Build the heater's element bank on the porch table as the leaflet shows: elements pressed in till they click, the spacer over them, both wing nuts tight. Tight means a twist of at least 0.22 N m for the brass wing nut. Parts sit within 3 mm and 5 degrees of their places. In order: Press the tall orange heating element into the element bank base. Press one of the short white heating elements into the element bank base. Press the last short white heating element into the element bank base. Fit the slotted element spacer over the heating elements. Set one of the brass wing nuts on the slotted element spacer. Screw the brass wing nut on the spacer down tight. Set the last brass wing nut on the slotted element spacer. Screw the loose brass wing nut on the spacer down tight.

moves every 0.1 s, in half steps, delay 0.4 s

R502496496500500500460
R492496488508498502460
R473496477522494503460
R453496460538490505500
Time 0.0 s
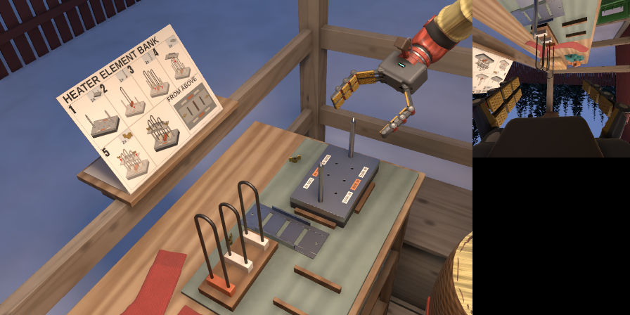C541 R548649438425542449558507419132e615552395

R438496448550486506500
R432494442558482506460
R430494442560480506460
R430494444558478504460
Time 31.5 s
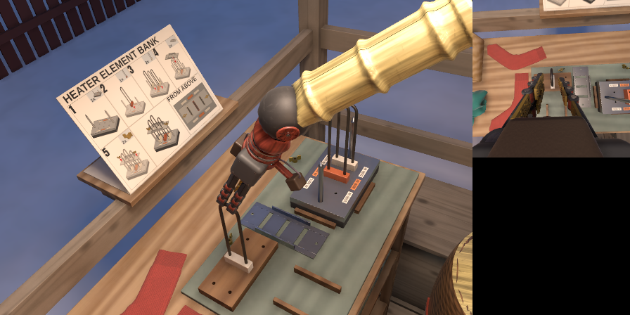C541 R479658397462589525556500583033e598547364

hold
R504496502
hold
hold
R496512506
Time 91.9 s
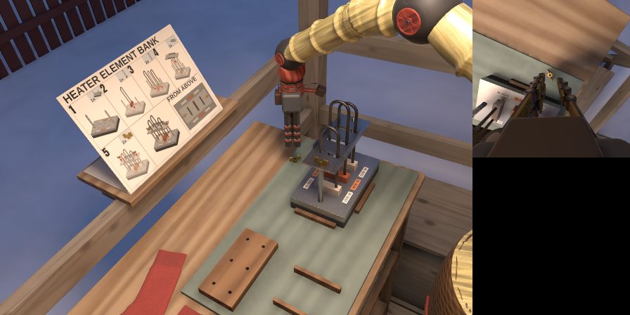C541 R517706497500600500512500599027e573582425

hold
hold
R500496496
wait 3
R504516496500490500507
R506536494500482500500
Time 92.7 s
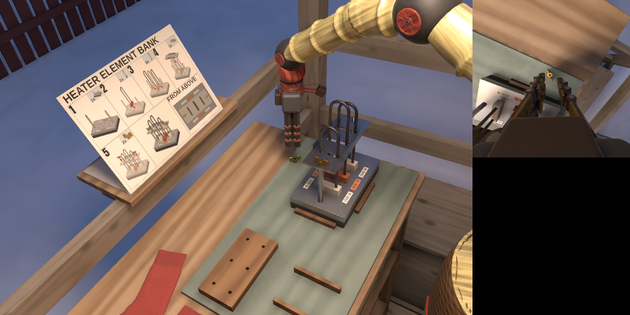C541 R517706497500600500512500599027e572582425

R508552492500480500500
R506552492502482500500
R504550494502486500500
R502544494
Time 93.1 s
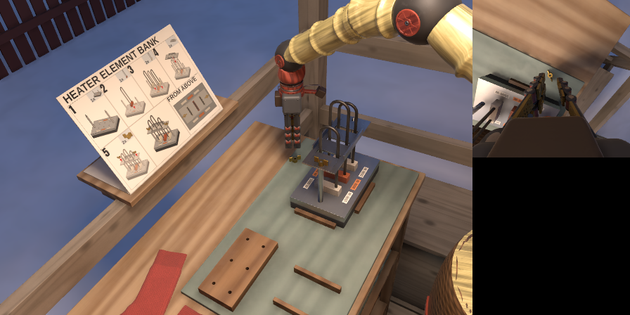C541 R517710496500600499505501600027e572584426

R502534496
R502524498
R502510498
hold
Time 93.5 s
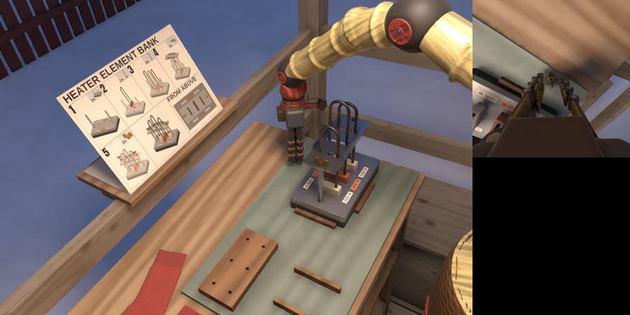C541 R518721496500600500495500600034e570589428

R502498496
hold
R502498498500500500466
hold
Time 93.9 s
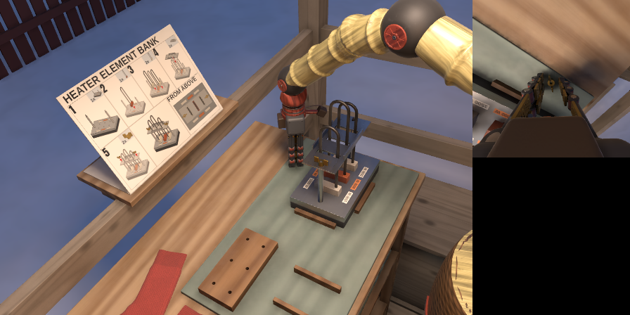C541 R518724496500600500496500600034e569590429

hold
hold
hold
hold
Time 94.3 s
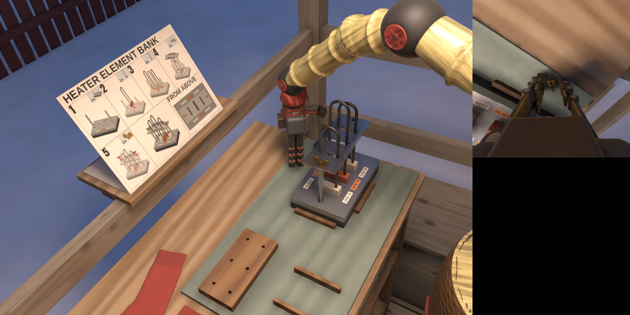C541 R518724496500600500496500600034e569591429

hold
hold
hold
hold
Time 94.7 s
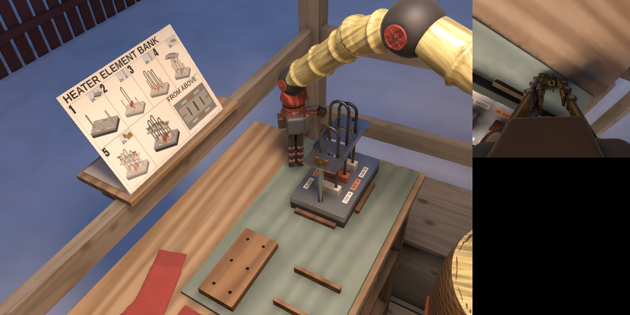C541 R518724495500600500496500600020e569591429

hold
hold
hold
hold
